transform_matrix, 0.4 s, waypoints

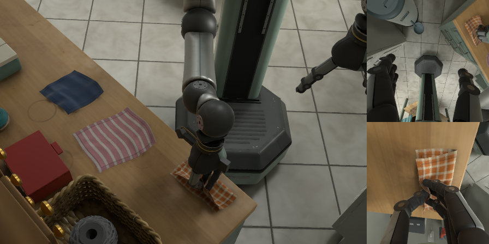R 663 -221 832, 11 -5 -99, -76 64 -11, 0, tips 0 -6 146, 23 -1 145, 0 11 149, -23 -1 145. L 557 53 1080, 0 0 -100, 0 -100 0, 126, tips 0 76 145, 23 -74 147, 0 -74 147, -23 -74 147. Camera 1133 -310 1740, -58 4 -81, 0 100 5
right matrix: -0.639 -0.761 0.111 0.663 -0.768 0.639 -0.046 -0.221 -0.036 -0.115 -0.993 0.832; gripper: 0.000; thumb: 0.000 -0.006 0.146; index: 0.023 -0.001 0.145; middle: 0.000 0.011 0.149; ring: -0.023 -0.001 0.145
left matrix: 1.000 0.000 -0.002 0.557 0.000 -1.000 0.001 0.053 -0.002 -0.001 -1.000 1.080; gripper: 0.126; thumb: 0.000 0.076 0.145; index: 0.023 -0.074 0.147; middle: 0.000 -0.074 0.147; ring: -0.023 -0.074 0.147

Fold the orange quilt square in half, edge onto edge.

right matrix: -0.639 -0.761 0.111 0.666 -0.768 0.638 -0.046 -0.223 -0.036 -0.114 -0.993 0.841; thumb: 0.000 -0.011 0.144; index: 0.023 0.009 0.146; middle: 0.000 0.007 0.145; ring: -0.023 0.009 0.146
left matrix: 1.000 0.000 -0.002 0.557 0.000 -1.000 0.002 0.053 -0.002 -0.002 -1.000 1.080
